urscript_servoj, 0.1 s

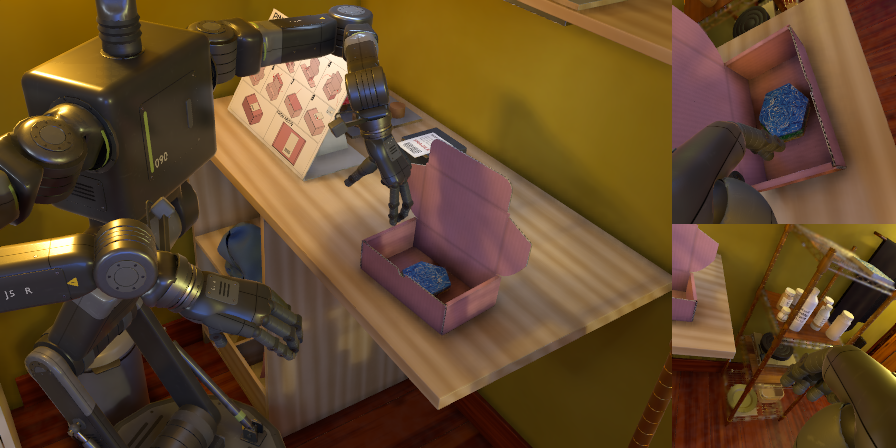R joints 61 92 -57 130 90 -45 20, 373 -280 1130, 8 24 -97, 91 38 17, 80, tips 15 -1 124, 21 94 126, 4 95 126, -13 95 122, -28 96 107. L joints 83 62 -84 127 72 -82 53, 358 218 1043, -31 10 -95, -92 21 33, 96, tips 15 12 123, 24 -106 124, 6 -107 125, -10 -41 66, -22 -39 59. Torso joints 392. Base. Camera 710 -866 1797, -30 76 -58, 92 39 4
servoj([1.0708, 1.6109, -0.9902, 2.2705, 1.5697, -0.7817, 0.3492]) # right
rq_move(42) # right
set_thumb([0.015, -0.001, 0.124]) # right
set_index([0.021, 0.094, 0.126]) # right
set_middle([0.004, 0.095, 0.126]) # right
set_ring([-0.013, 0.095, 0.122]) # right
set_little([-0.028, 0.096, 0.107]) # right
servoj([1.4460, 1.0754, -1.4659, 2.2247, 1.2526, -1.4339, 0.9231]) # left
rq_move(0) # left
set_thumb([0.015, 0.012, 0.123]) # left
set_index([0.024, -0.106, 0.124]) # left
set_middle([0.006, -0.107, 0.125]) # left
set_ring([-0.010, -0.041, 0.066]) # left
set_little([-0.022, -0.039, 0.059]) # left
set_torso([0.392])
set_base([0.000, 0.000, 0.0000])

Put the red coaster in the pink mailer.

servoj([1.0710, 1.6108, -0.9900, 2.2711, 1.5684, -0.7821, 0.3503]) # right
rq_move(43) # right
set_thumb([0.015, 0.000, 0.124]) # right
set_ring([-0.013, 0.096, 0.122]) # right
set_little([-0.028, 0.096, 0.106]) # right
servoj([1.4562, 1.1617, -1.4374, 2.2782, 1.4220, -1.5266, 1.0021]) # left
set_little([-0.021, -0.039, 0.059]) # left
